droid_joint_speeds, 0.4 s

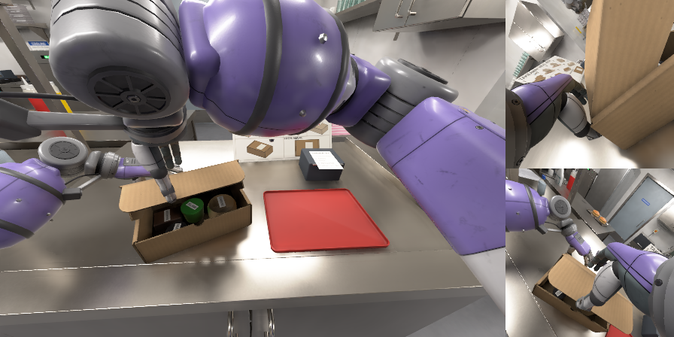R joints 134 17 -76 116 67 -96 82, 455 68 1090, 9 2 -100, 97 24 9, 71, tips 15 4 124, 21 90 126, 4 91 125, -13 93 121. L joints 92 39 -49 74 109 -69 -65, 610 122 943, 17 -32 -93, -10 93 -34, 60, tips 15 -9 124, 21 -85 126, 4 -84 125, -13 -85 121. Torso joints 375. Base. Head -14 34. Camera 189 -22 1272, 80 -20 -56, -25 -97 0

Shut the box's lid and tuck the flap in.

[-0.11, -0.03, -0.10, -0.14, -0.07, 0.10, -0.10, 0.25, 0.000, 0.000, 0.000, 0.000, -0.004, 0.000, 0.000, 0.000, 0.000, 0.000, -0.003, 0.000, 0.00, 0.00, 0.00, 0.00, 0.00, 0.00, 0.00, 0.37, 0.000, 0.000, 0.000, 0.000, 0.000, 0.000, 0.000, 0.000, 0.000, 0.000, 0.000, 0.000, 0.000, 0.000, 0.000, 0.000, 0.00, 0.00]
